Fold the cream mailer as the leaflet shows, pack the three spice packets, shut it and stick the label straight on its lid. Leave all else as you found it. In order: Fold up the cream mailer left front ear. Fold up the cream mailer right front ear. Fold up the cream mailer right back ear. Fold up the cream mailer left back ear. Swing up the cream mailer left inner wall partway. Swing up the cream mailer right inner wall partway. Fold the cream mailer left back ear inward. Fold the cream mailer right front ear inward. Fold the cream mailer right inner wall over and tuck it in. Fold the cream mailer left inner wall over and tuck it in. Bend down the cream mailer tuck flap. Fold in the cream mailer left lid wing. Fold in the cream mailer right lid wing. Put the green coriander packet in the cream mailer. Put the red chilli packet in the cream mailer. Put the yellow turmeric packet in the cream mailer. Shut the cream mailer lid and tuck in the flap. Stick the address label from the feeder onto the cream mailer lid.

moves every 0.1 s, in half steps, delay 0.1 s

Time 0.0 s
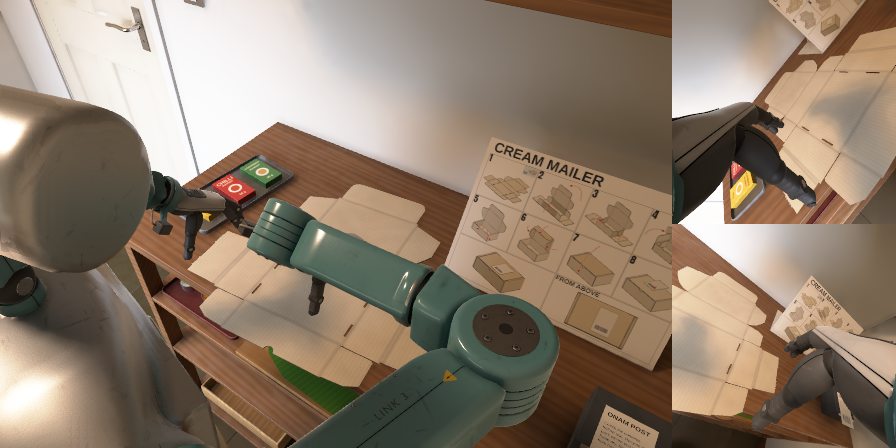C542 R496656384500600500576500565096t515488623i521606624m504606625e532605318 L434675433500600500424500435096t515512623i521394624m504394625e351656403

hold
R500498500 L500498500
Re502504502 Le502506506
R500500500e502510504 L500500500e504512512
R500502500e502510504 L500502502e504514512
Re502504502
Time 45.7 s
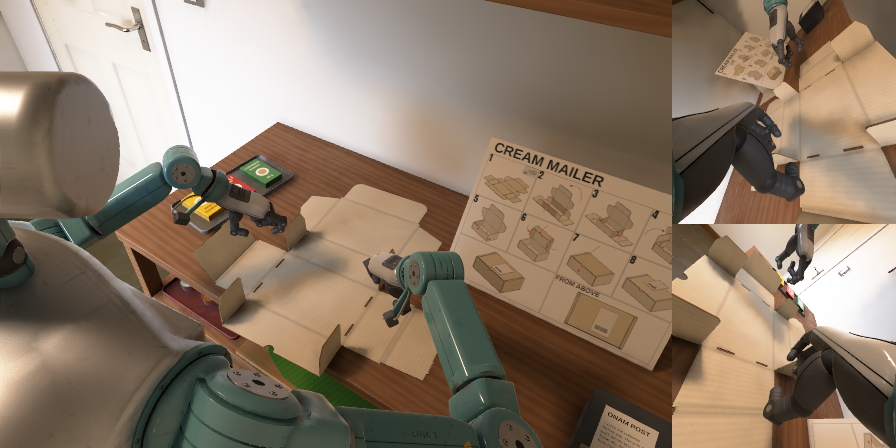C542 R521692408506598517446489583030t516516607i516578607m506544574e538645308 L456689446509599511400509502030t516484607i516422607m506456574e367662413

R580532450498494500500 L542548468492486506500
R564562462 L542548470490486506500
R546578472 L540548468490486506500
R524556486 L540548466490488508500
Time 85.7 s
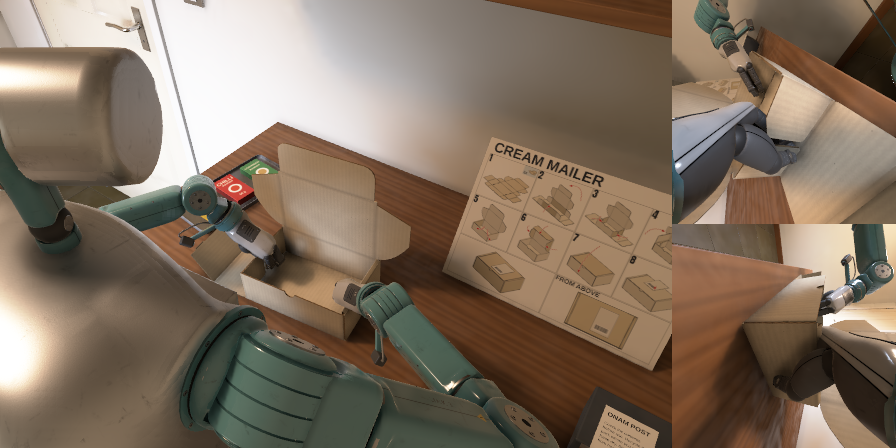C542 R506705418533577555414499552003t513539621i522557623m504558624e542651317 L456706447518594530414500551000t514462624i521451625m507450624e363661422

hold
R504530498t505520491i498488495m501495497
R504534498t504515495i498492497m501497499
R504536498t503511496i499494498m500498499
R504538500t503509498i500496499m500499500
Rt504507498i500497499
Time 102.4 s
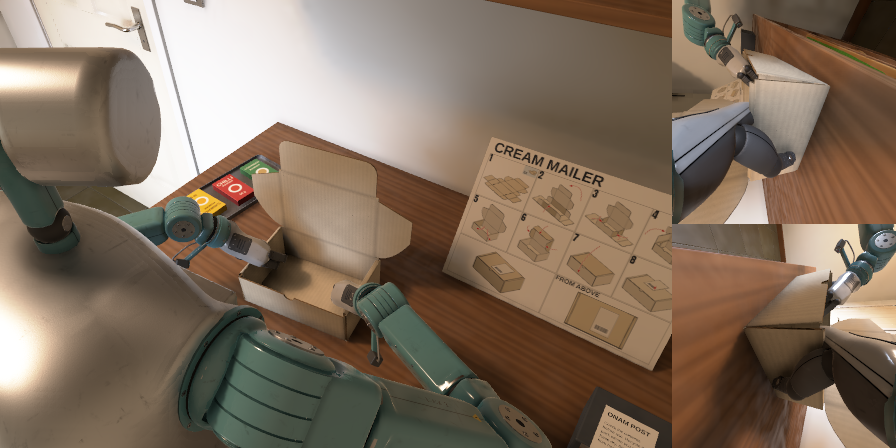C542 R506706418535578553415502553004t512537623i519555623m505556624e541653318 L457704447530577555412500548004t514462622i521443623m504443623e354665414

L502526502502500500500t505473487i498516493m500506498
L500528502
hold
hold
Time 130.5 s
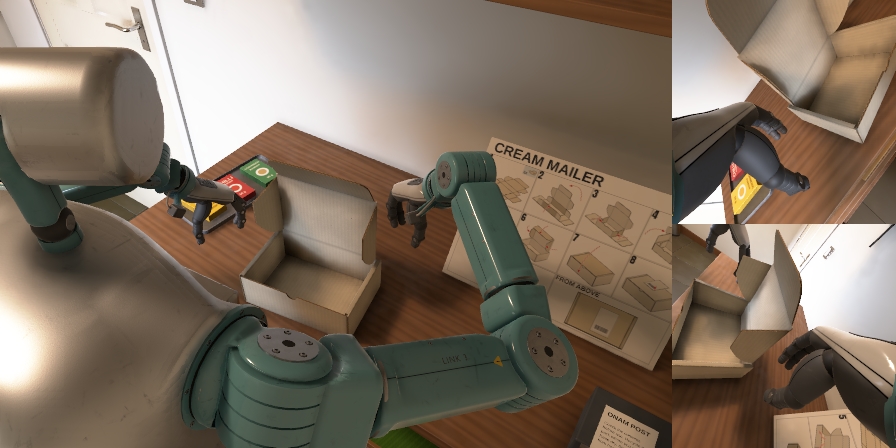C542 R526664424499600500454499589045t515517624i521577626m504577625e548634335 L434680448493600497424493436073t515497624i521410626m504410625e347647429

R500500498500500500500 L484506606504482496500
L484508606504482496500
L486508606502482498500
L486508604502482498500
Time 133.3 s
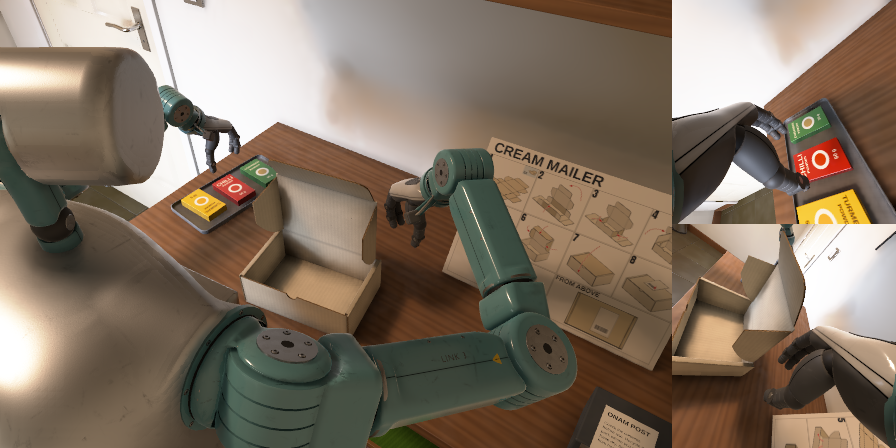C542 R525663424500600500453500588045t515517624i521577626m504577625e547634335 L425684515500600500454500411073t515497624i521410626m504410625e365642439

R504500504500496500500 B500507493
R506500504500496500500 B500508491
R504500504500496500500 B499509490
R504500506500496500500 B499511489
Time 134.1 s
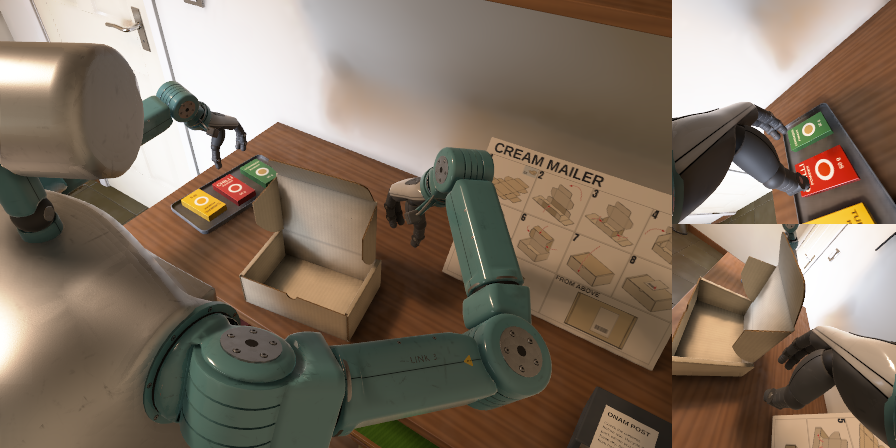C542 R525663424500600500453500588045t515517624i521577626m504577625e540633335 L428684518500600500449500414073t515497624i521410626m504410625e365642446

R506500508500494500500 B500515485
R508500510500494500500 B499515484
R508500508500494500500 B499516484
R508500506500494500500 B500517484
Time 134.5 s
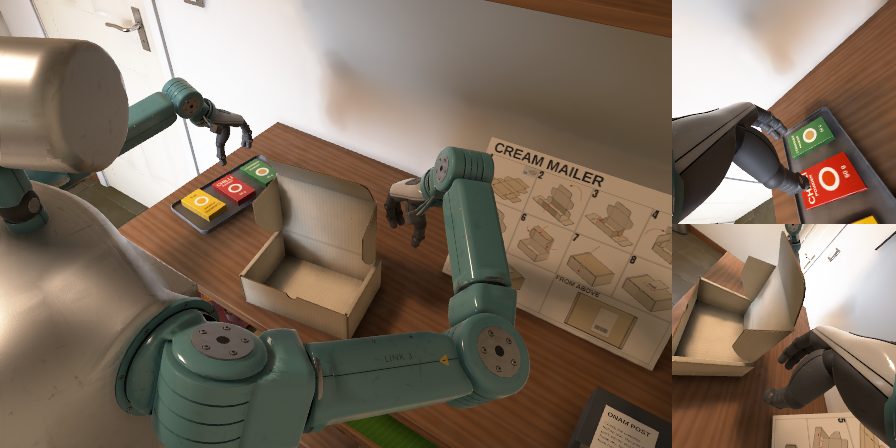C542 R525664424500600500453500588045t515517624i521577626m504577625e532632335 L432684521500600500445500417073t515497624i521410626m504410625e364642454

R506500508500494500500 B500517483
R508500510500492500500 B500516483
R508500508500492500500 B500516484
R508500506500494500500 B500516484
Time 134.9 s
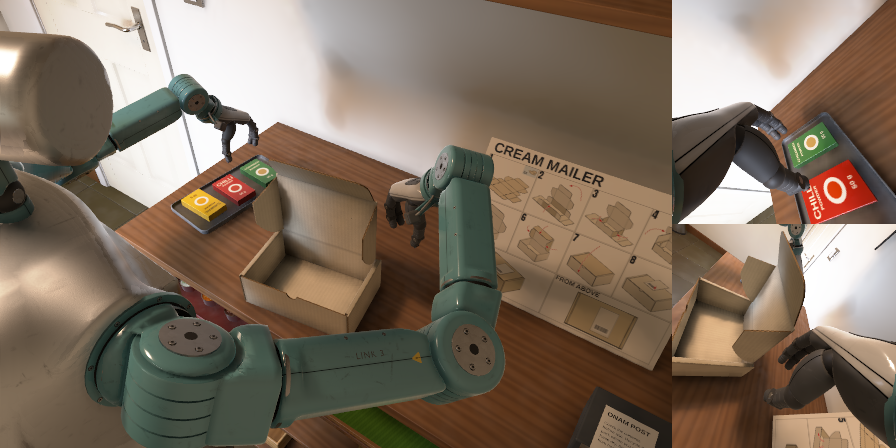C542 R525663424500600500453500588045t515517624i521577626m504577625e525632336 L435684525500600500440500420073t515497624i521410626m504410625e364642460

R508500508500494498500 B500516484
R508500508500494498500 B500515485
R508500506500494500500 B499514486
R506500506500494500500 B499513486
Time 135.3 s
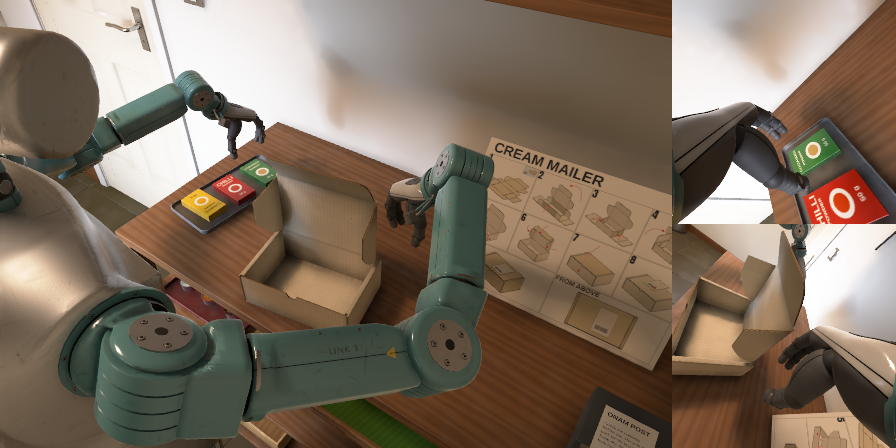C542 R525663424500600500453500588045t515517624i521577626m504577625e519631338 L438684527500600500437500423073t515497624i521410626m504410625e365642466

R506500506500494500500 B500512487
R506500506 B500512489
R506502506500496500500 B500511490
R504500504500496500500 B500509491
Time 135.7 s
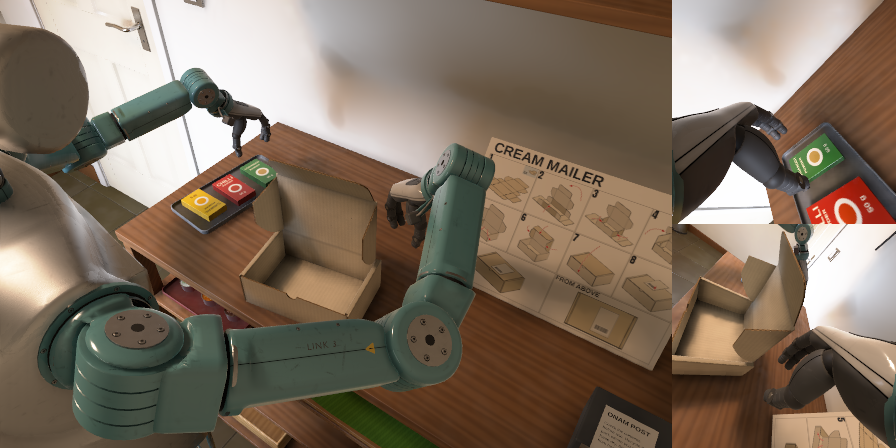C542 R525664424500600500453500588045t515517624i521577626m504577625e514630339 L441684529500600500434500425073t515497624i521410626m504410625e365642471

R504500502500496500500 B500508492
R504500502 B500507493
R502500504500498500500 B500505494
B500503496
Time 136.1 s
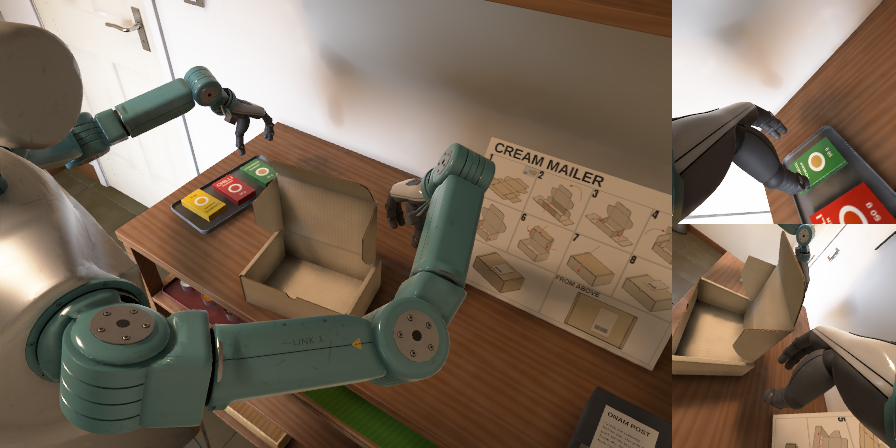C542 R525663424500600500453500588045t515517624i521577626m504577625e512629340 L443684530500600500432500427073t515497624i521410626m504410625e366642474

R502500500 B500502498
hold
hold
hold
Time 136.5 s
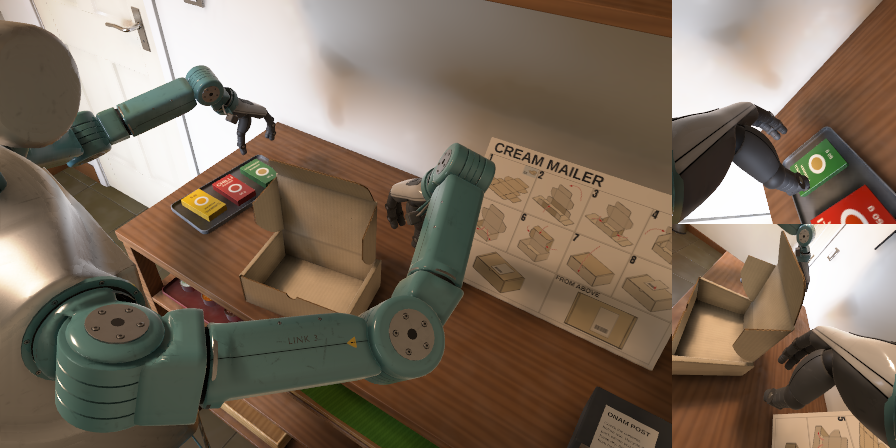C542 R525663424500600500453500588045t515517624i521577626m504577625e511629340 L443684531500600500432500427073t515497624i521410626m504410625e366642474

hold
L498528500t500499500
L498554500t501495500i500503500m500502500
L496568500500498500500t500499500i500501500m500501500
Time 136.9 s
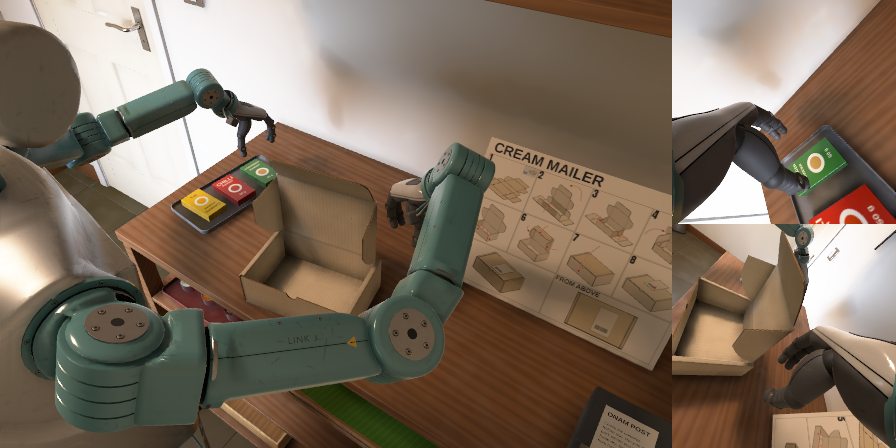C542 R525663424500600500453500588045t515517624i521577626m504577625e511629340 L443689531500600500432500427071t515496624i521410626m504410625e366644473

L498564502500498500500t500496500i500502500m500502500
L498560500t500501500i500499500m500500499
L500550500m500499500
L500538500m500499500
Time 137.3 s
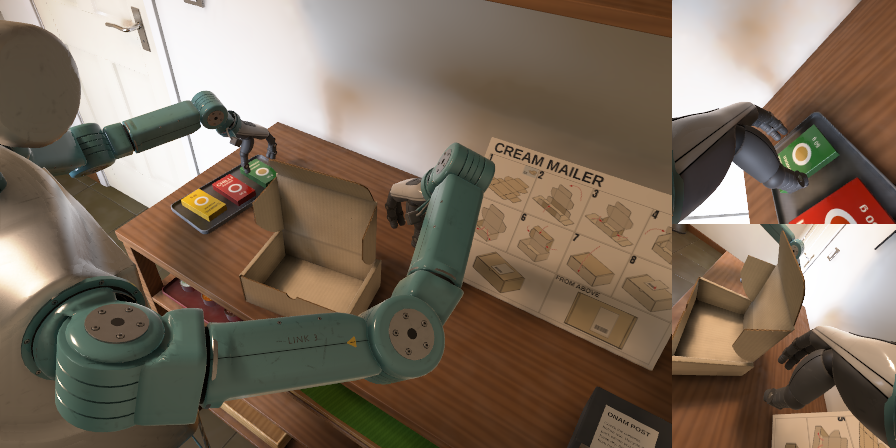C542 R525663424500600500453500588045t515517624i521577626m504577625e511629340 L443702531500600500432500427069t515495624i521411626m504411625e368647470

L500524500
L500512500
hold
hold
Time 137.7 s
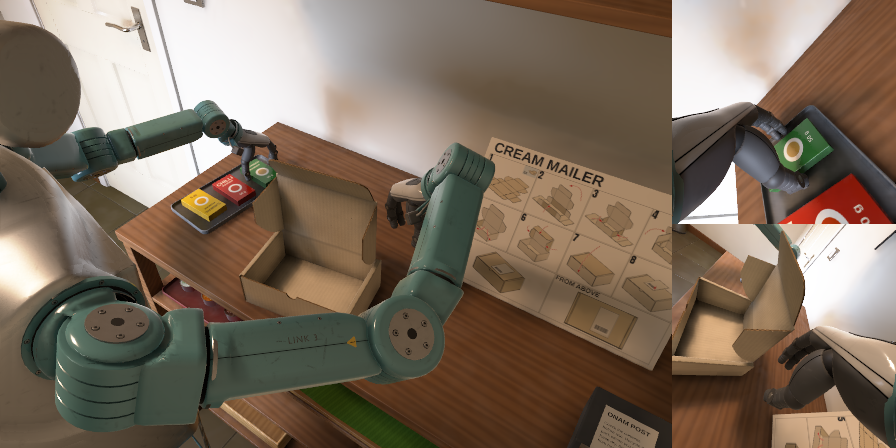C542 R525663423500600500453500588045t515517624i521577626m504577625e511629340 L443705531500600500432500427070t515495624i521411626m504410625e369648470

Lt500497500i500502500m500503500
Lt500492500i500508500m500508500
Lt500488500i500511500m500512500
Lt500495500i500506500m500507500
Lt500497500i500501500m500499500
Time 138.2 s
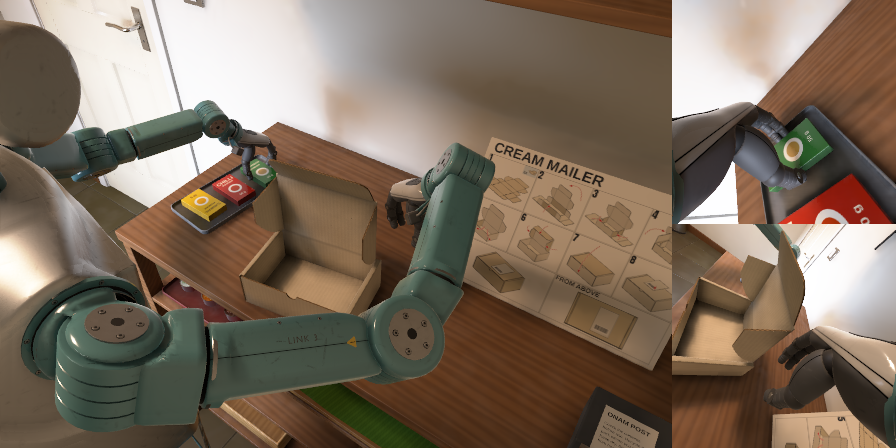C542 R525663423500600500453500588045t515517624i521577626m504577625e511629340 L443705531500600500432500427056t515488625i521418626m504417625e369648470

Lt500493500i500502500m500499500
hold
Lt501492499i500505499m500504499
Lm500505499
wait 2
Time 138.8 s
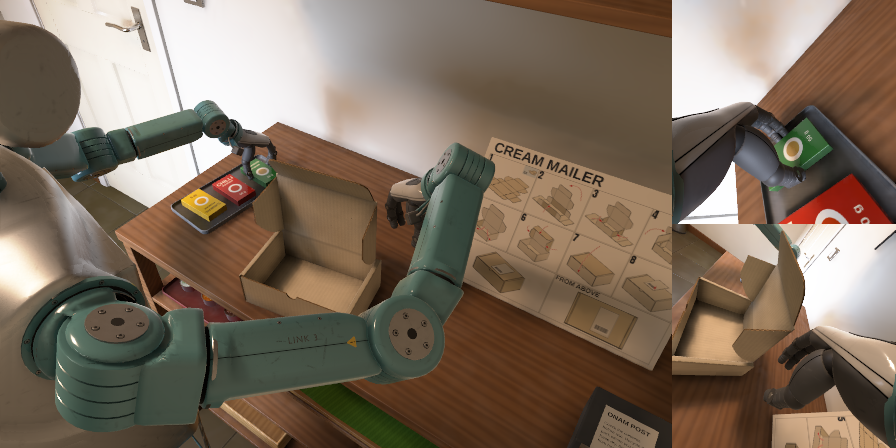C542 R525663424500600500453500588045t515517624i521577626m504577625e511629340 L443705531500600500432500427054t515487624i521419625m504418625e369648470

L500488500t500492500
L500472498
L498442488
L498424472500498500500
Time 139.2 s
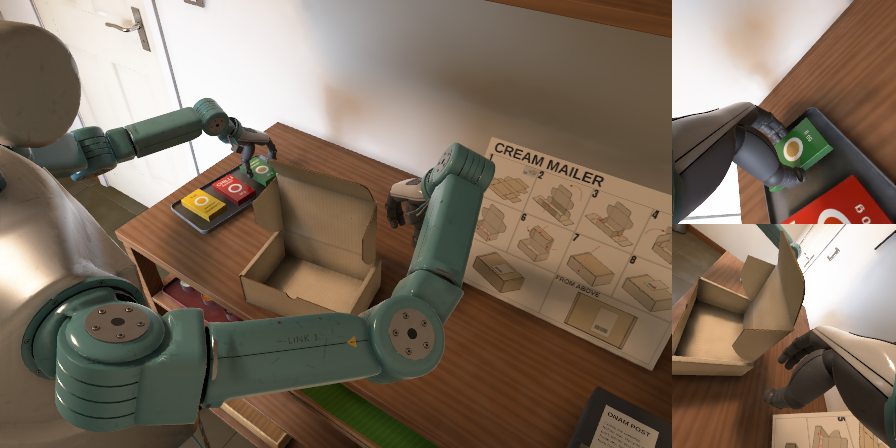C542 R525663424500600500453500588045t515517624i521577626m504577625e511629340 L443701530500600500432500427054t515487625i521419625m504418625e366647471

L494436442500494500500
L492462412500492500500
L490480396500492500500
L490486394498492502500e462514490
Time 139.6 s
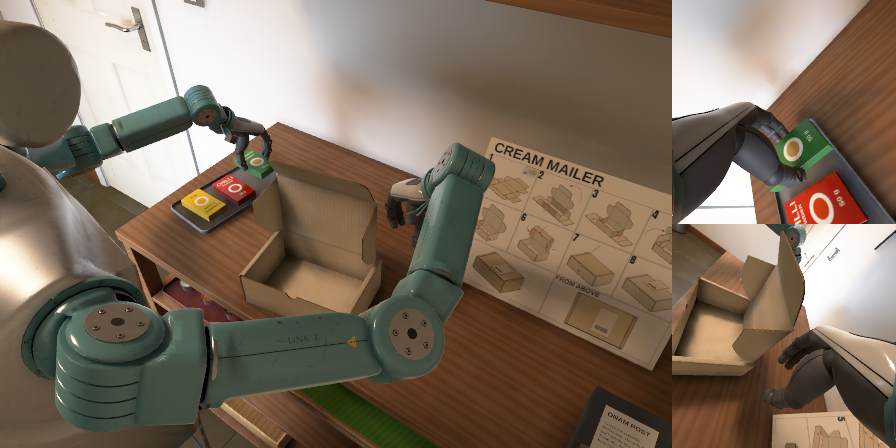C542 R525663424500600500453500588045t515517624i521577626m504577625e511629340 L441690516501600501435501424054t515487625i521419625m504418625e357649470

L490488394498492502500
L490488394498492500500
L492488392498492500500
L492490392498492500500
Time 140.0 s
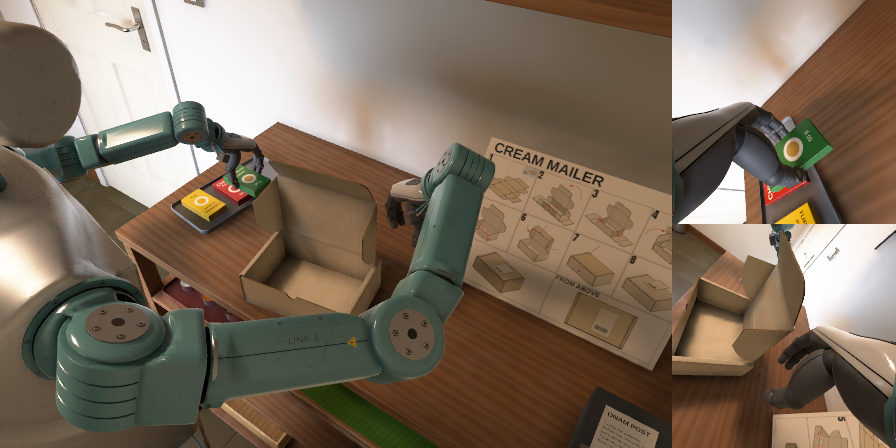C542 R525664424500600500453500588045t515517624i521577626m504577625e511629341 L439687497500600501439501420054t515487625i521419625m504418625e352651468

L492490392498492502500
L490490392500492502500
L490488392500492502500
L492488394498492502500
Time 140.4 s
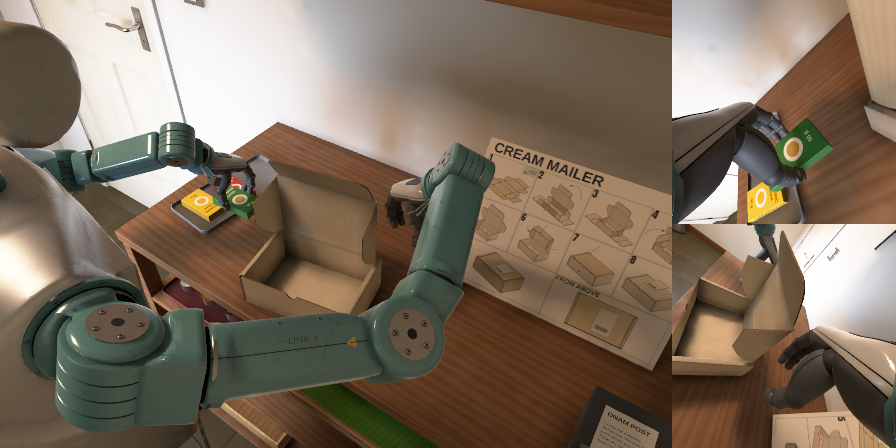C542 R525663424500600500453500588045t515517624i521577626m504577625e511629341 L437684472500600501445501416054t515487625i521419625m504418625e355659462

L492488394498492504500
L498488396498492504500e558504492
L506486416498496504500e564440550
L500494454498496506500e560388586
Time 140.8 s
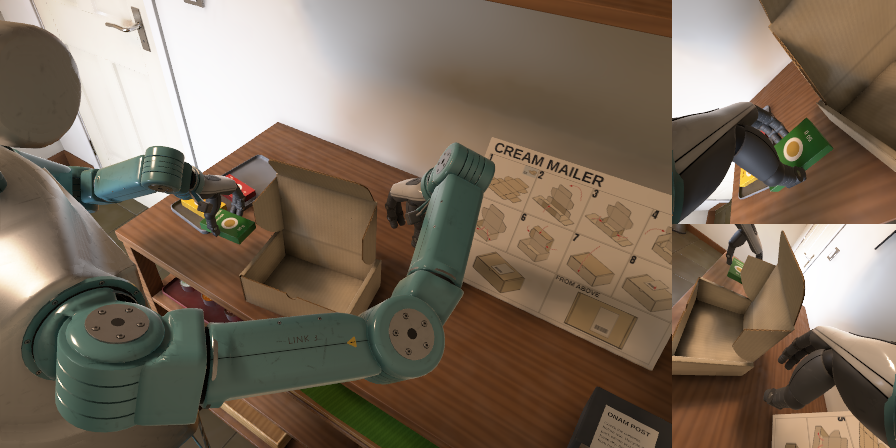C542 R525663423500600500453500588045t515517624i521577626m504577625e511629340 L436681450499600500450499414054t515487625i521419625m504418625e366657463

L492502478500492510500e552394572
L492500480498492508500e550420540
L498496474498494508500t499492499i500504500e552434524
L498496472500496508500e552440516
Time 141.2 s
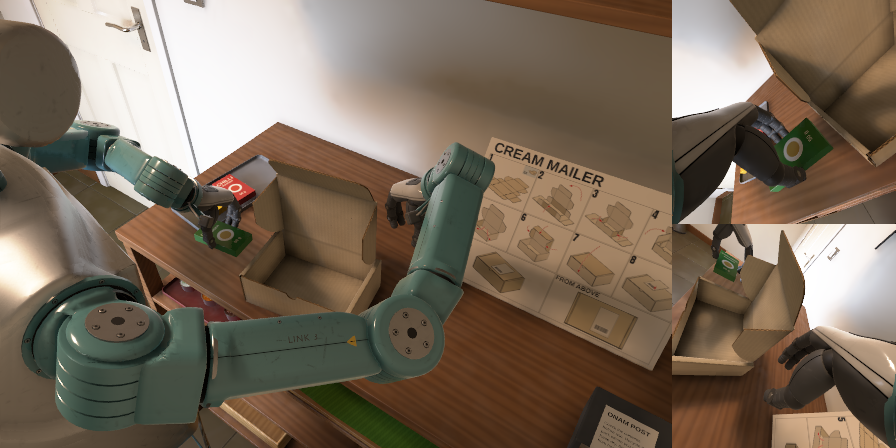C542 R525664424500600500453500588045t515517624i521577626m504577625e511629341 L435681444495600500453498412054t515487625i521419625m504418625e374642472

L498496474500496506500e552446508
L502496460500496502500e564448498
L512492430502496496500e596442480
L534490416502498492500e614436462
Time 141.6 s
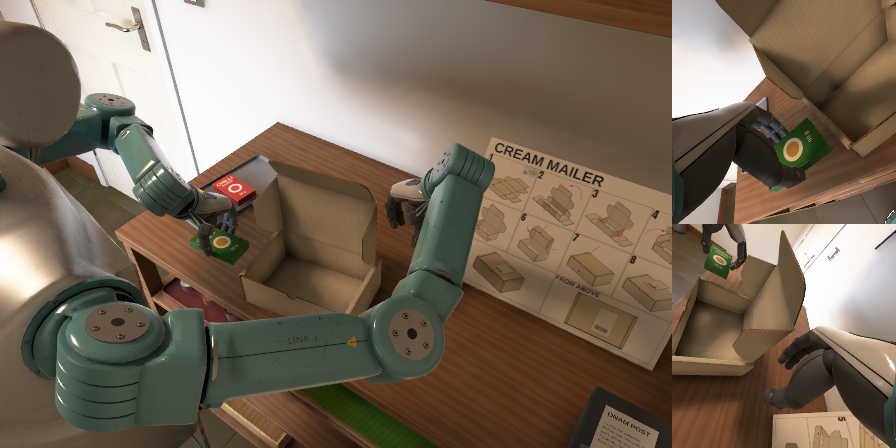C542 R525664424500600500453500588045t515517624i521577626m504577625e511629341 L434680437491600500456496410054t515487624i521419625m504418625e385631474

L560494428500502488500e604436454
L582498446498504488500e586438452
L596500458e570458450
L582500470e550482456
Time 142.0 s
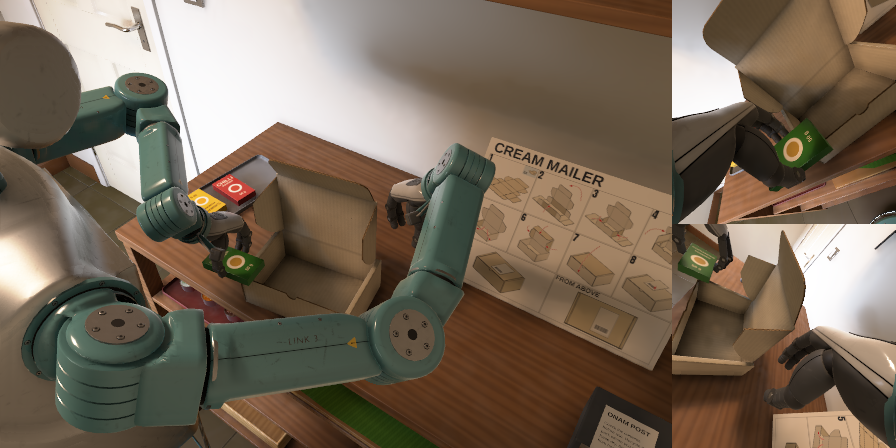C542 R525663424500600500453500588045t515517624i521577626m504577625e511629341 L449679422499600501455501411054t514487624i521419625m504418625e411616462

L544500484
hold
hold
hold
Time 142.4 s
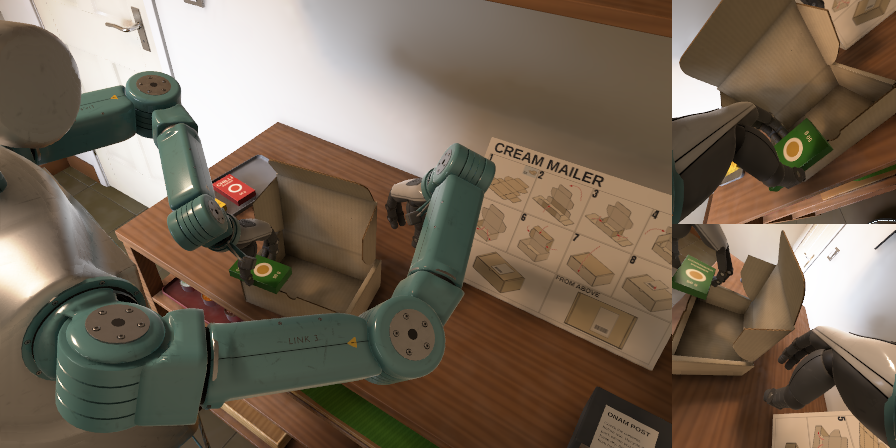C542 R525664424500600500453500588045t515517624i521577626m504577625e511629341 L457679419499600500455500411054t514487624i521419625m504418625e414616459

L532508514
L564516528
L576520534
L574524532
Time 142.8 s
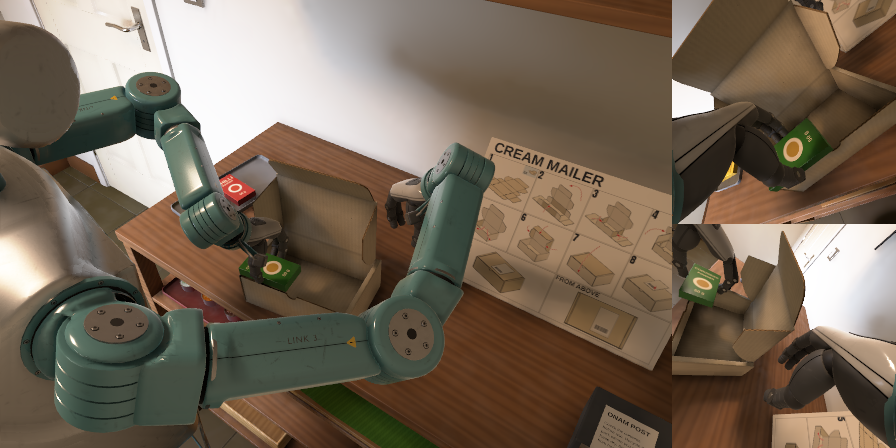C542 R525663424500600500453500588045t515517624i521577626m504577625e511629340 L465682422499600500455500411054t514487624i521419625m504418625e415616458

L564538528e512512484
L552556524e512522480
L538570516t501492499e510534478
L524578510
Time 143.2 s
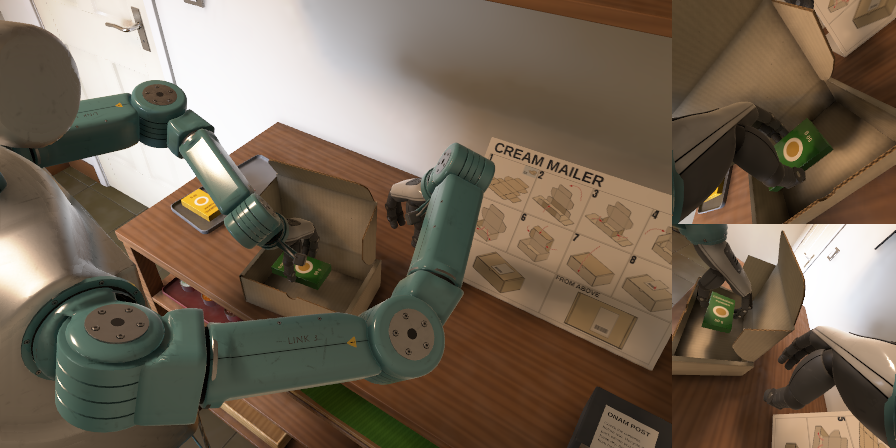C542 R525663423500600500453500588045t515517624i521577626m504577625e511629340 L478691428499600500455500411054t514487624i521419625m504418625e417621453

L512568504
L504550502
L500532500
L500520500
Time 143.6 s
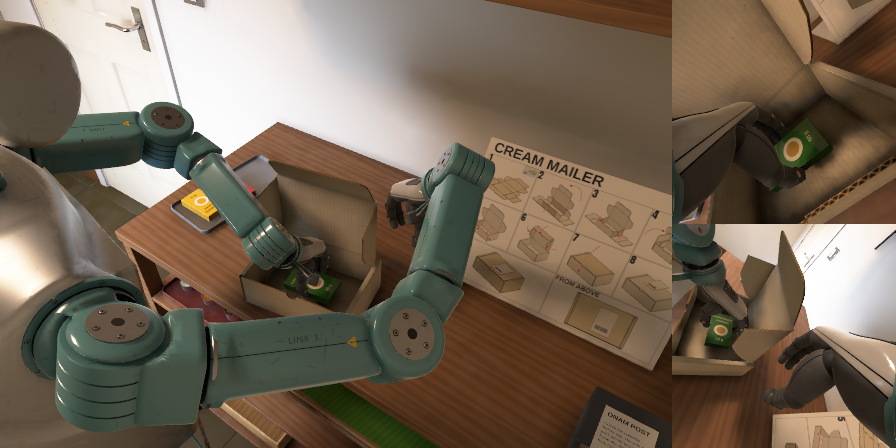C542 R525663424500600500453500588045t515517624i521577626m504577625e511629340 L480703429499600500455500411054t515487624i521419625m504418625e418627451

L500510500
hold
hold
Lt500494500i500503500m500502500
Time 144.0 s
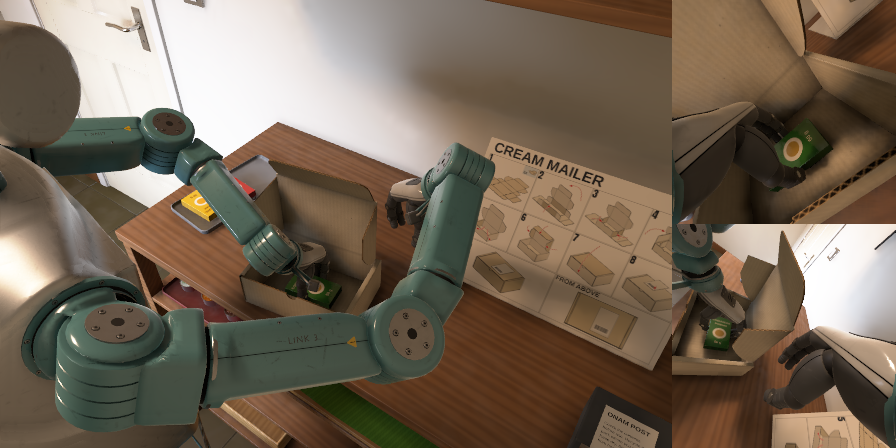C542 R525663423500600500453500588045t515517624i521577626m504577625e511629340 L480706429500600500455500411055t515488624i521418625m504418625e418629450

Lt500498500i500501500m500501500
Lt500501500i500499500m500499500
Lt500501500i500499500m500499500
Lt500502500i500498500m500498500
Lt500502500i500497500m500497500
Lt500506500i500494500m500494500
Lt500506500
hold
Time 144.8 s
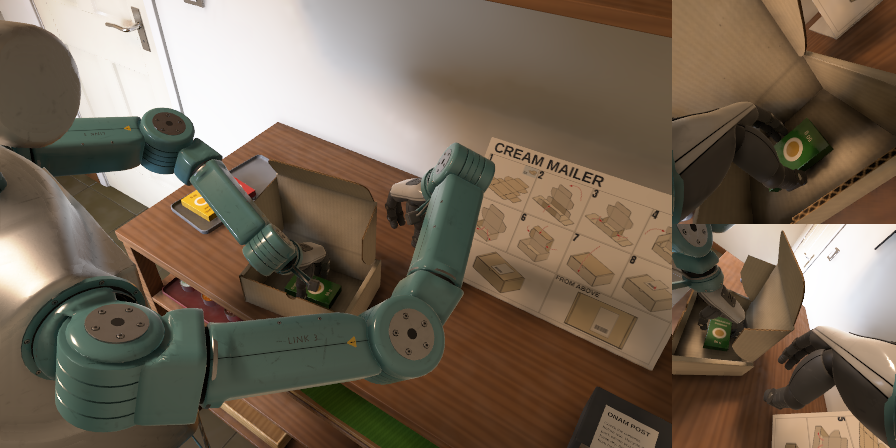C542 R525663424500600500453500588045t515517624i521577626m504577625e511629340 L480706429500600500455500411065t515492624i521413625m504413625e418629450

hold
L500498500
L500484500
L500464500
L492440496
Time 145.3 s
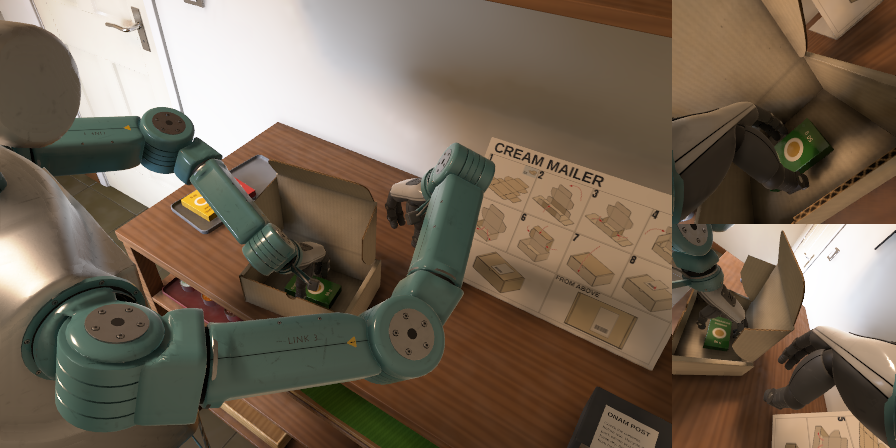C542 R525663424500600500453500588045t515517624i521577626m504577625e511629340 L480703429500600500455500411069t515495624i521411625m504411625e417627451

L484422492
L472420488
L460426484
L444446476
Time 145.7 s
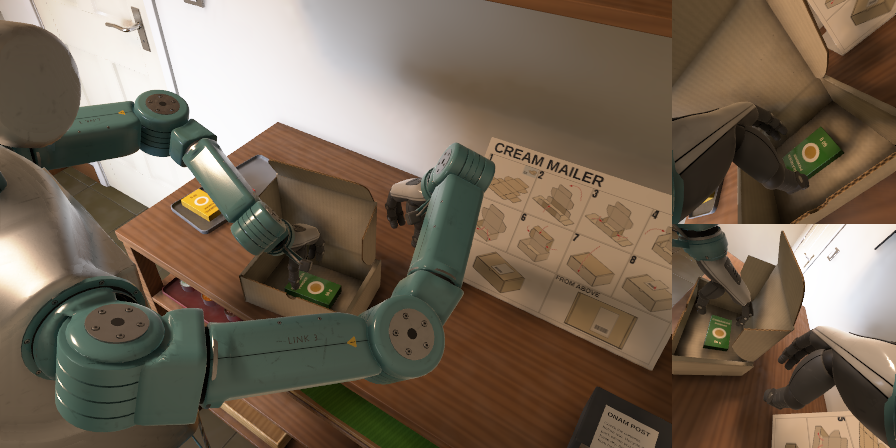C542 R525663424500600500453500588045t515517624i521577626m504577625e511629340 L476688427500600500455500411069t515495624i521411625m504411625e416620456

L430466470e486486518
L420478466e488492514
L418480470t500501500i500499500m500499500e488498514
L412488492e474502526
